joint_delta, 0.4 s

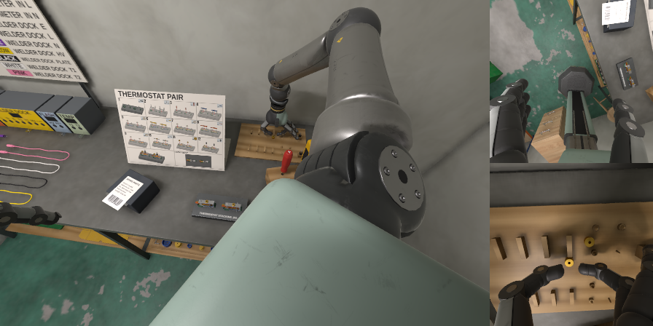R joints -60 112 10 74 -43 22 -114, 404 -675 27, -2 -2 -100, -84 -54 3, 19, tips 0 -19 129, 23 102 129, 0 18 131, -23 102 129. L joints 146 28 -111 121 -71 46 -88, 398 102 402, 0 0 -100, 0 -100 0, 126, tips 0 76 145, 23 -74 147, 0 -74 147, -23 -74 147. Torso joints 779. Base. Head -52 52. Camera 100 -62 678, 38 -48 -79, -79 -62 0

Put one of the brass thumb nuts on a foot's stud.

R497502502500501500502500t500500500i500500500m500500500 B500500500
